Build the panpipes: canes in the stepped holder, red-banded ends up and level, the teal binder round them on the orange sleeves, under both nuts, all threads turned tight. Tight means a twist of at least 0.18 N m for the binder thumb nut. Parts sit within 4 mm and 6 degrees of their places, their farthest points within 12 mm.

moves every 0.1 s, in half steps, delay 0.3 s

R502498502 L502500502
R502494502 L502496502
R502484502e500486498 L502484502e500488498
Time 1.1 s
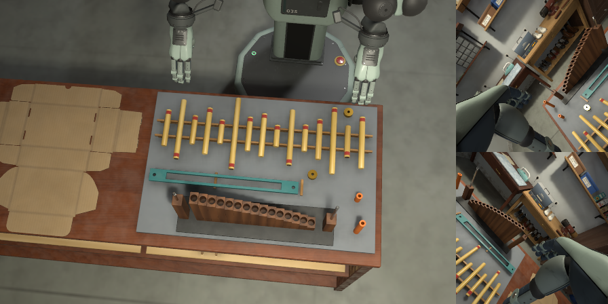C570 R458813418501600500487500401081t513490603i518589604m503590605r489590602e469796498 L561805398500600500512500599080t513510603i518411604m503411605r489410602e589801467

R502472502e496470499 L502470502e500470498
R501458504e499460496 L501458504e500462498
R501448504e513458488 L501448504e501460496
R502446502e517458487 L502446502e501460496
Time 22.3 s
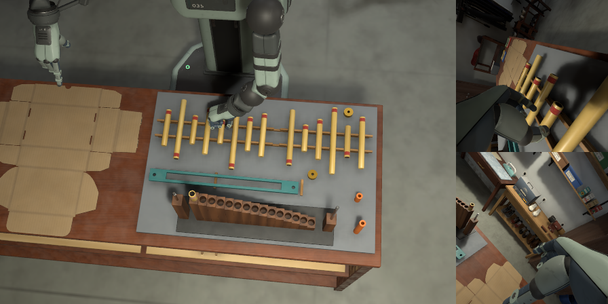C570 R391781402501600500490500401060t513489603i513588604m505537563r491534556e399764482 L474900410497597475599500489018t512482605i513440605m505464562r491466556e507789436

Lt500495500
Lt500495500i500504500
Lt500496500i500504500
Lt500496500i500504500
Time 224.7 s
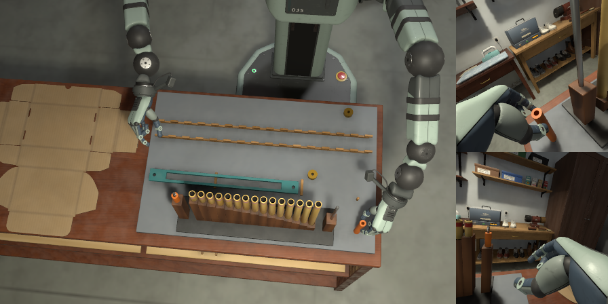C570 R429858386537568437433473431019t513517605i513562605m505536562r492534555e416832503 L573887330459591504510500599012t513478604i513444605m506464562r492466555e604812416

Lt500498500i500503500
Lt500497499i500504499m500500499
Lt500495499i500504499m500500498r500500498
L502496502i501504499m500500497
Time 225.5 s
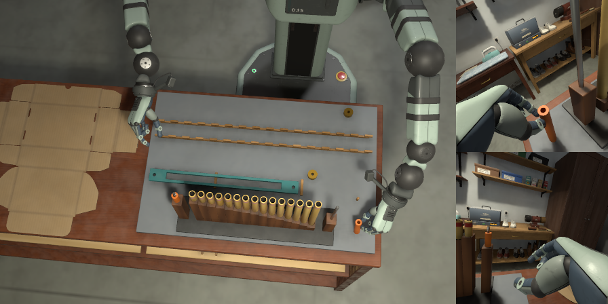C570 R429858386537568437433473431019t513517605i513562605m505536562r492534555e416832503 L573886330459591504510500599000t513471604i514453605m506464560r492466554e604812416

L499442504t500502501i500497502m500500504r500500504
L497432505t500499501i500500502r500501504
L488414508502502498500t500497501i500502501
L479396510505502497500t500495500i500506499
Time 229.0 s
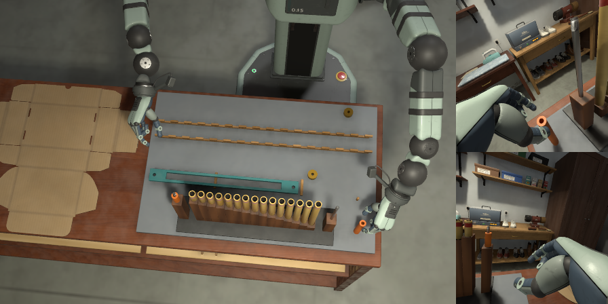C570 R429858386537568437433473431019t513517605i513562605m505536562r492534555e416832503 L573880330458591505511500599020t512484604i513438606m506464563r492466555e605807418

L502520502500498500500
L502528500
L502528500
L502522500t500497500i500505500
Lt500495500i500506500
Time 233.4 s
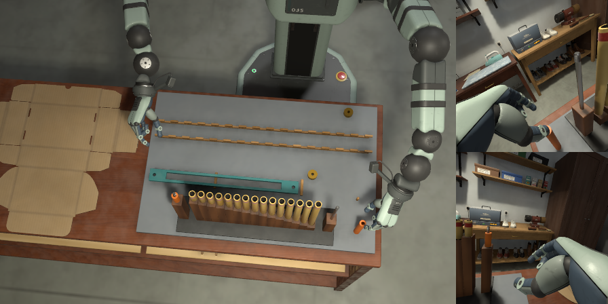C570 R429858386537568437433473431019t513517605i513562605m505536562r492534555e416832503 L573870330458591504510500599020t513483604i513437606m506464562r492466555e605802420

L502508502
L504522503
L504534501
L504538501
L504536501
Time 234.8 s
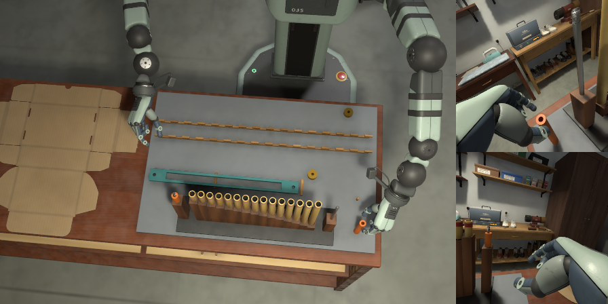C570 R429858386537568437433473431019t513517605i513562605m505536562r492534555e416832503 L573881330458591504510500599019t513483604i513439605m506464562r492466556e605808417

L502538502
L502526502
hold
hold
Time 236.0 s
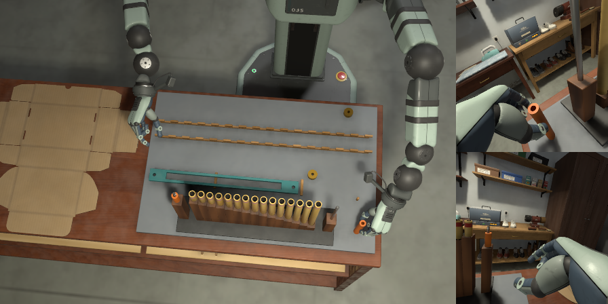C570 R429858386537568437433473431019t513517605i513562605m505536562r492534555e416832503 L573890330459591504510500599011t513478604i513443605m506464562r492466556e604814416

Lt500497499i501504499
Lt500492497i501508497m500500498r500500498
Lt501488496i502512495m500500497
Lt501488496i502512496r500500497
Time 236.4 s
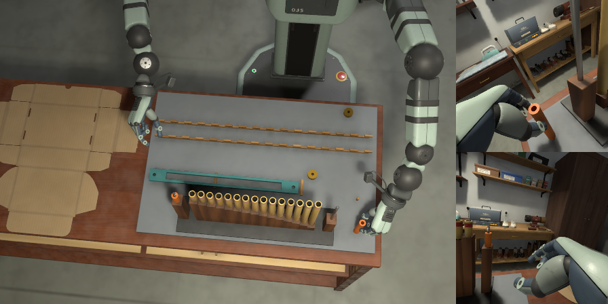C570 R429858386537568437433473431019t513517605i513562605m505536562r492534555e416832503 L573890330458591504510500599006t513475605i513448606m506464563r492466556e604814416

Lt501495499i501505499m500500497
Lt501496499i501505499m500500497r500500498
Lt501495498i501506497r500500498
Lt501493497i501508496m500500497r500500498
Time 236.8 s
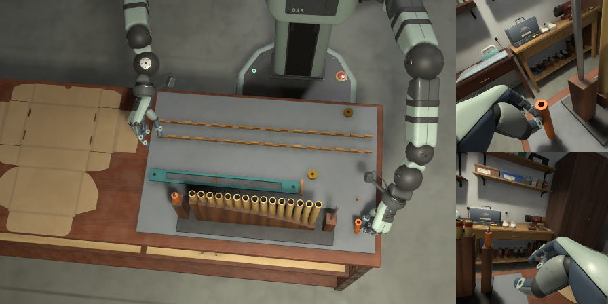C570 R429858386537568437433473431019t513517605i513562605m505536562r492534555e416832503 L574890330459591504510500600000t513467602i514455603m506464560r492466553e604814416

Lt502492497i502509496r500500498
Li502509496
L499498504500502502500t501500500i500501499m500500501r500500501
L497498504t500513502i498489501m500500505r500500504
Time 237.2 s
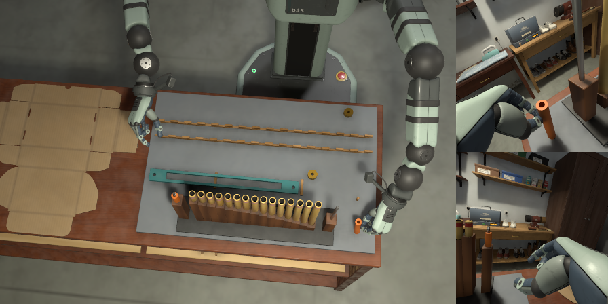C570 R429858386537568437433473431019t513517605i513562605m505536562r492534555e416832503 L574890330459591504510500600000t512465602i514456603m506463557r492466551e604814416

Lt500520503i497481502r500500505
Lt500519502i498481502m500500502r500500504
Lt500511501m500500502
Li500496500
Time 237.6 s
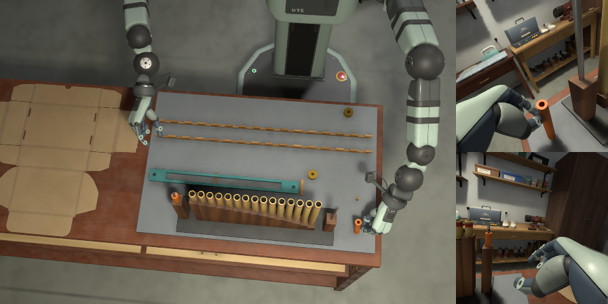C570 R429858386537568437433473431019t513517605i513562605m505536562r492534555e416832503 L574890330458591504511500599000t512467602i514454603m506464557r492466551e605814416

Lm500500503
L504496503i500501500
L504480503
L502462502498500498500
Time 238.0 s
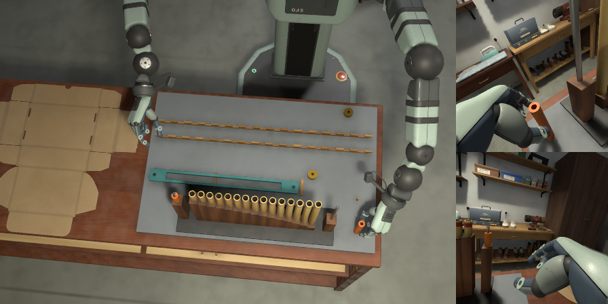C570 R429858386537568437433473431019t513517605i513562605m505536562r492534555e416832503 L573890330458591504511500599022t512484604i512436605m506464561r492466555e604815415

L500458502498500489500
L497460504498500479500
L495466503497500467500
L495472503497500458500
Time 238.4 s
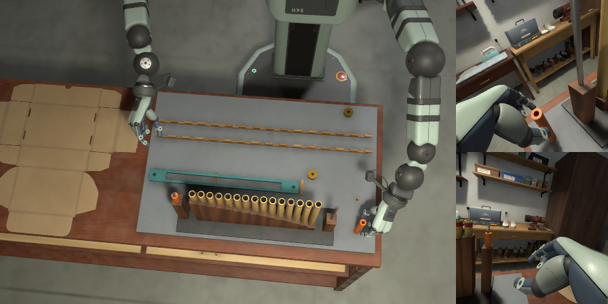C570 R429858386537568437433473431019t513517605i513562605m505536562r492534555e416832503 L573886330459591504511500599022t512485604i512436605m506464563r492466555e604811416

L497478504495500464500
L500486502497500477500
L502494502499498487500
hold
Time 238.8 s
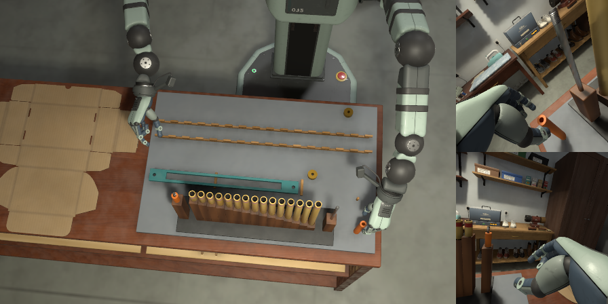C570 R429858386537568437433473431019t513517605i513562605m505536562r492534555e416832503 L573879330480598502511500599022t512485604i512436605m506464563r492466555e594803419

L504498503500500500500
hold
hold
Li500499500
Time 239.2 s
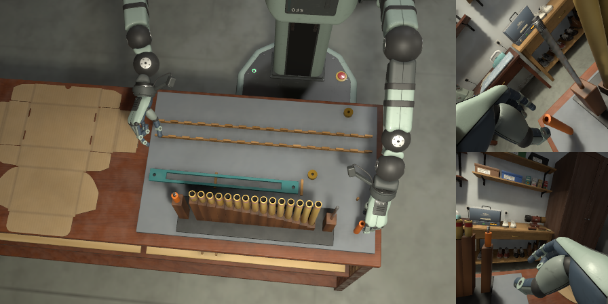C570 R429858386537568437433473431019t513517605i513562605m505536562r492534555e416832503 L573877330492600501510500600022t512485604i512436605m506464563r492466555e589801420

Lt500505501i501494501m499500506
Lt500513501i503485501m498493523
Lt500521500i504481500m499471538
Lt501521498i505484499m500452535
Li505490499m500460520
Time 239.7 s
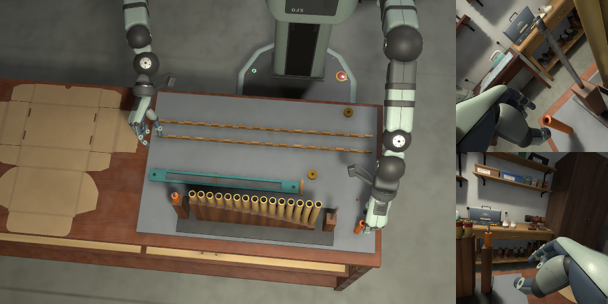C570 R429858386537568437433473431019t513517605i513562605m505536562r492534555e416832503 L573877330492600501510500599026t512487605i513433606m505464566r492466555e589800420

Li504493498m502474503
Lm501487499
Li501498499
hold
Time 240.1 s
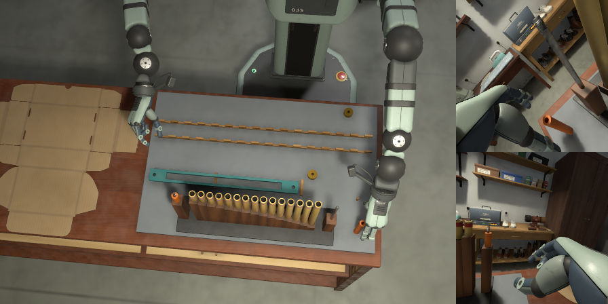C570 R429858386537568437433473431019t513517605i513562605m505536562r492534555e416832503 L573877330492600501510500599080t513509604i519413605m504420606r492466555e589800420

L502502502t499493501i500502500m500507500
L502510502t499489501i500505500m500511500
L502514502t500487501i500508500m500513501
L502514500t500488500i500506499m500511500
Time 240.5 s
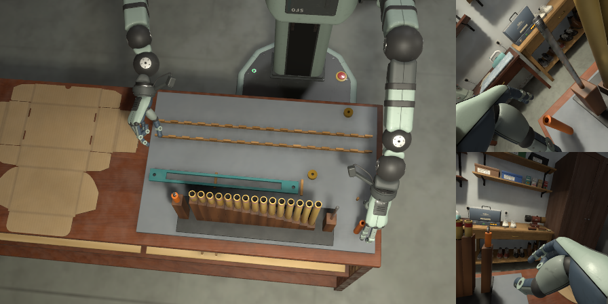C570 R429858386537568437433473431019t513517605i513562605m505536562r492534555e416832503 L573877330492600501510500599080t513510603i520415605m505411605r492466555e589800420

L502512502t500489500m500511500
Lt500488500i500504499m500511500
Lt500489500i500507499m500511500
Lt500496500i500509500m500505500
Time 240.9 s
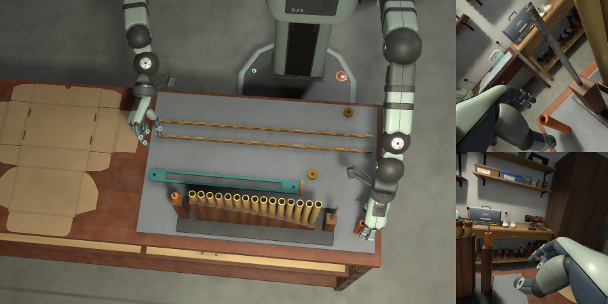C570 R429858386537568437433473431019t513517605i513562605m505536562r492534555e416832503 L573880330492600501510500599057t513495605i519425606m505426605r492466555e589802419

Lt500497500i500510500m500504500
Lt500498500i500505500
Lt500501500m500501500
Lt500496499i500502499m500503499
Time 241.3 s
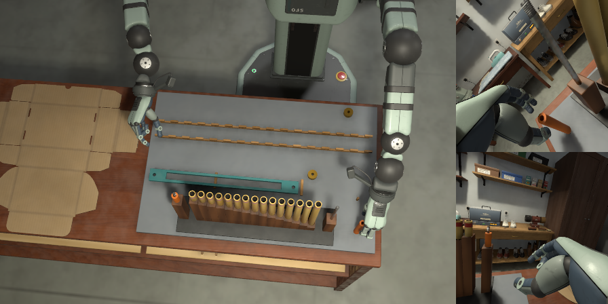C570 R429858386537568437433473431019t513517605i513562605m505536562r492534555e416832503 L573881330492600501510500599038t513485605i519432605m505437605r492466555e589802419

L502508500t500499500i500502500m501500500
L502522500t500496500m500502500
L502530502t500501500m500498500
L502528502t500501500m500499500
L502518502t500501500
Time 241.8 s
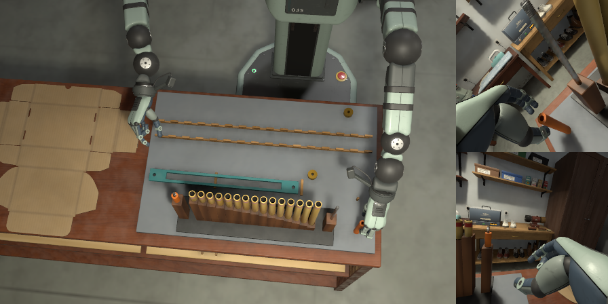C570 R429858386537568437433473431019t513517605i513562605m505536562r492534555e416832503 L573882330492600501510500599032t513483604i519438605m505439605r492466555e589803419

hold
hold
hold
Lt500496500i501504500m500504500
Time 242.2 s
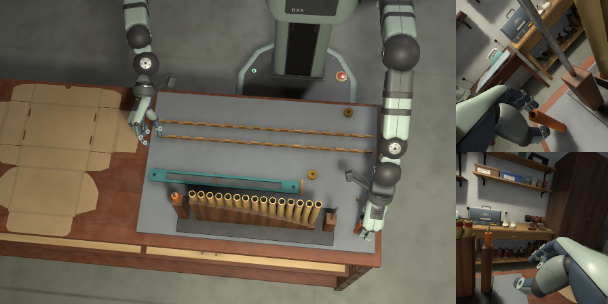C570 R429858386537568437433473431019t513517605i513562605m505536562r492534555e416832503 L573887330492600501510500599032t513483604i519438605m505438605r492466555e589806418

Lt500495500i501505500m500505500
Li500505500
Lt500496500i500505500m500505500
Lt500496500i500505500m500505500
Lt500496500i500505500m500505500
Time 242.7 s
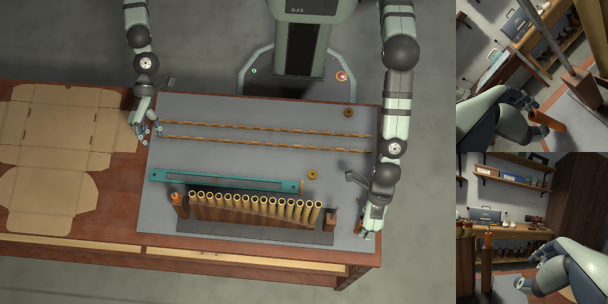C570 R429858386537568437433473431019t513517605i513562605m505536562r492534555e416832503 L573887330492600501510500599027t513480604i520441605m505441605r492466555e589807418

Lt500496500i500506500m500505500
Lt500496500i500506500m500505500
Lt500501500i500501500m500505500
Lm500505500
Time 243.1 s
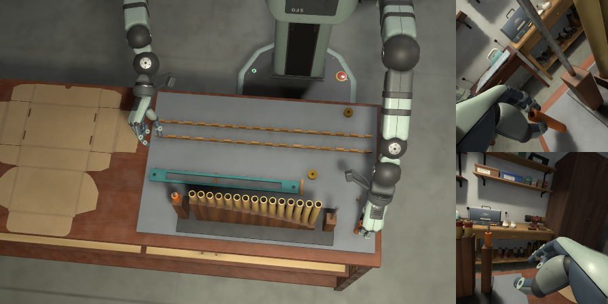C570 R429858386537568437433473431019t513517605i513562605m505536562r492534555e416832503 L573887330492600501510500599016t513476604i520447605m505447605r492466555e589807418

Lt500494498i499504498m500501499
Lt501487497i499507498m500501498r500499498
Lr500500497
Lm499502499
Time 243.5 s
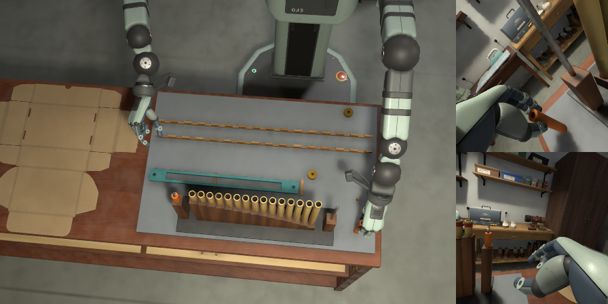C570 R429858386537568437433473431019t513517605i513562605m505536562r492534555e416832503 L573887330492600501510500599013t513476605i520449606m505452606r492466555e589807418

Lt502491498m499503499r500500498
Li498508498m500504499r500500498
Lt502491497r500500498
Li498508497r500500498
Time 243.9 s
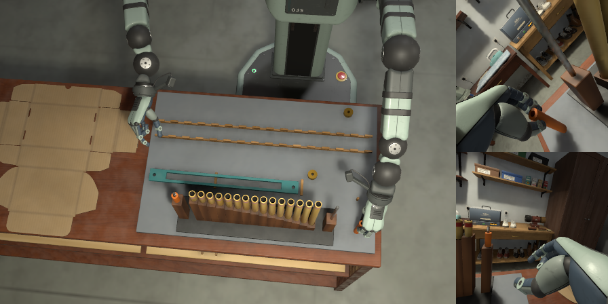C570 R429858386537568437433473431019t513517605i513562605m505536562r492534555e416832503 L573887330492600501510500599010t512473604i521450606m505451605r492466553e589807418

Lt502490497r500500498
L504488503r500499498
L504474503t502489497r500499498
L502460502
L502454502t502488497r500499499
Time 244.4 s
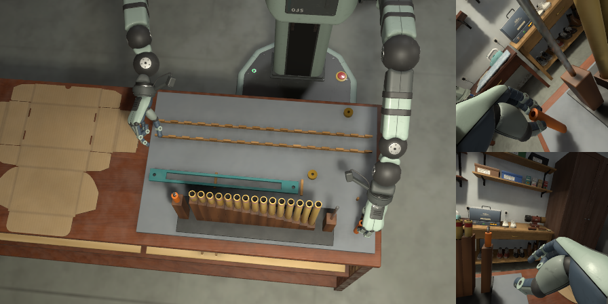C570 R429858386537568437433473431019t513517605i513562605m505536562r492534555e416832503 L573887330492600501510500599010t512474604i520450606m506452605r492466550e589807418

L502446502r500499499
L500438502i498508497
L492422507502502498500r500499499
L483402511
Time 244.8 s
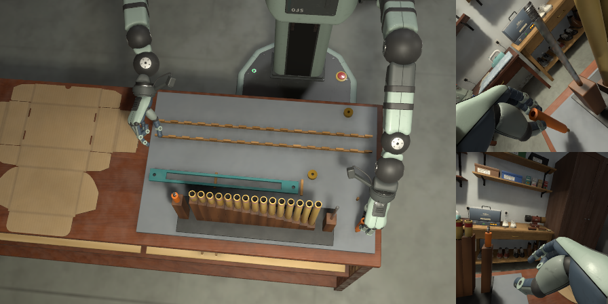C570 R429858386537568437433473431019t513517605i513562605m505536562r492534555e416832503 L573879330492600501510500599009t512473604i520450606m506452605r492465548e589802419

L474386515503500496500
L467378520505500497500
L459374522503500496500
L456376523
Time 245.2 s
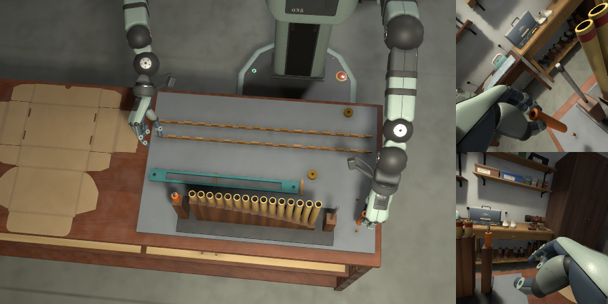C570 R429858386537568437433473431019t513517605i513562605m505536562r492534555e416832503 L570860331493600502511499599009t512473605i520450606m506452605r492464547e588794424

L451390520498500500500
L444410513495500505500
L455450499
L477492485497500504500
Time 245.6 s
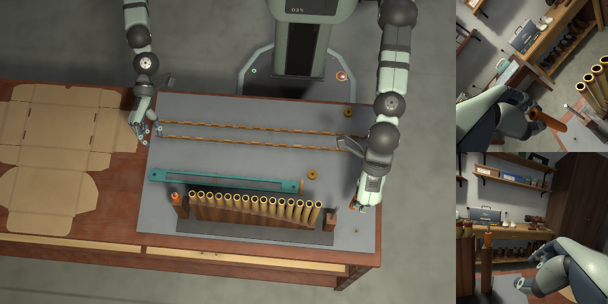C570 R429858386537568437433473431019t513517605i513562605m505536562r492534555e416832503 L561833336495600503511497599009t512473605i520450606m506452605r492464547e583785430

L491510484499500504500
Lt503488496i498509497
hold
Lt502487496
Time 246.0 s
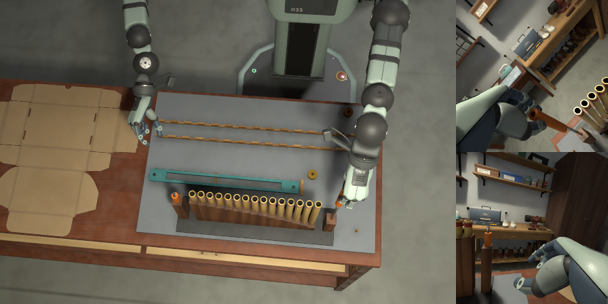C570 R429859386537568437433473431019t513517605i513562605m505536562r492534555e416832503 L552825334492600501511500599009t512473605i520450606m506452605r492464547e580787430

hold
hold
L504502501
L506502501
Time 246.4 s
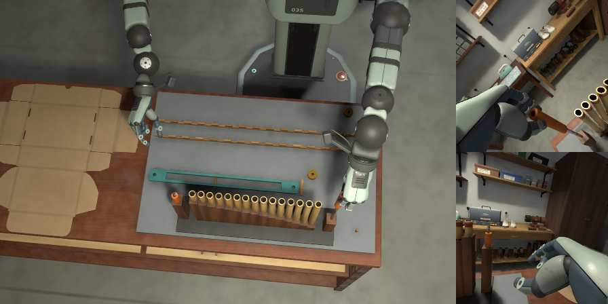C570 R429858386537568437433473431019t513517605i513562605m505536562r492534555e416832503 L552825334491600501511500599009t513473604i520450606m506452605r492464547e580788429

hold
hold
hold
hold
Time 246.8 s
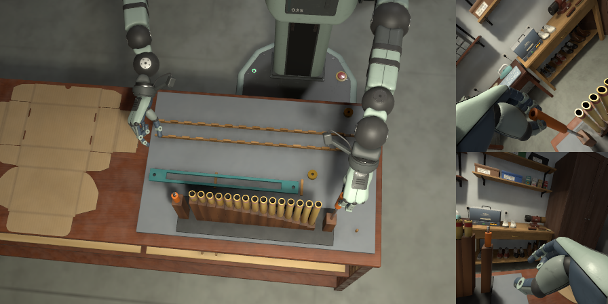C570 R429858386537568437433473431019t513517605i513562605m505536562r492534555e416832503 L552826333491600501511500599009t513473604i520450606m506452605r492464547e580789429

L503506505498500502500
L503510505495500503500
L503510505495500503500
L503508505
L503512505
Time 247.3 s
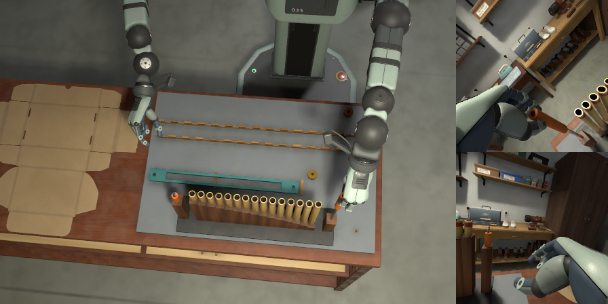C570 R429859386537568437433473431019t513517605i513562605m505536562r492534555e416832503 L552826333491600500511501599009t513473604i520450606m506452605r492464547e580788429

L504512503
L502508502
hold
hold
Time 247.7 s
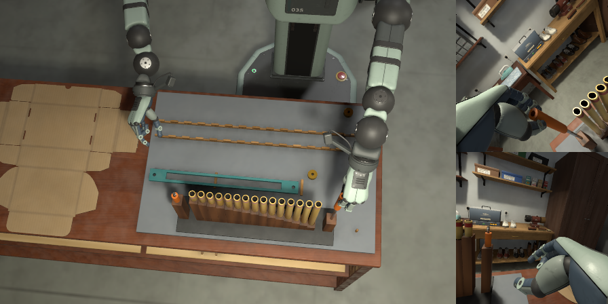C570 R429858386537568437433473431019t513517605i513562605m505536562r492534555e416832503 L552829334490599498511503599009t513473604i520450606m506452605r492464547e580786431

hold
L504498503
hold
L504496503
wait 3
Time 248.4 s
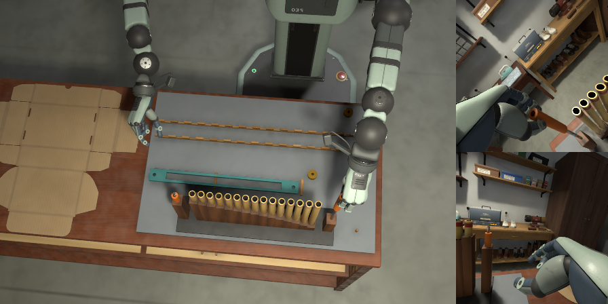C570 R429858386537568437433473431019t513517605i513562605m505536562r492534555e416832503 L552830334490599498511503599009t513473604i520450606m506452605r492464547e580786431

L503522505
L503546505
L504562503
L504570501
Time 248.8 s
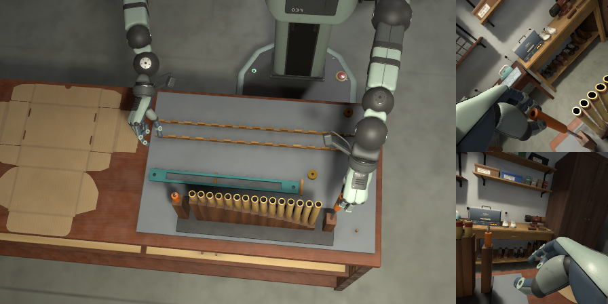C570 R429858386537568437433473431019t513517605i513562605m505536562r492534555e416832503 L552830334490599498511503599009t513473604i520450606m506452605r492464547e580786431

L504572503
L504568503
L504560503
L504552503
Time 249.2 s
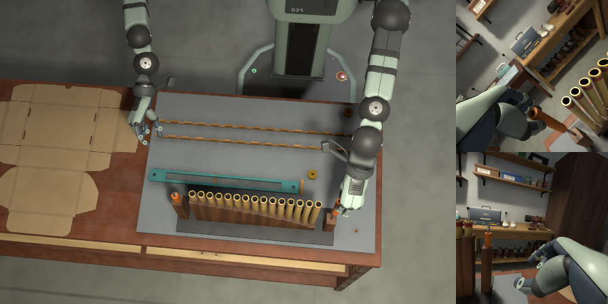C570 R429858386537568437433473431019t513517605i513562605m505536562r492534555e416832503 L552844334490599498511503599009t512473604i520450606m506452605r492464547e580787430

L502540502
L501530504t502491497i499508497m500502499
L501516504t501497499i500503499m500501500
Lt500501500i500499500m500499500
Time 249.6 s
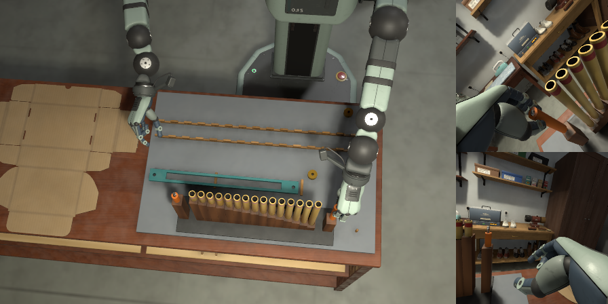C570 R429858386537568437433473431019t513517605i513562605m505536562r492534555e416832503 L552857334490599498511503599009t512472604i520449606m506452605r492464547e579791428

hold
Lt500501500i499499500m500499500
Lt500501500m500499500
Lt500503500i499498500m500497500
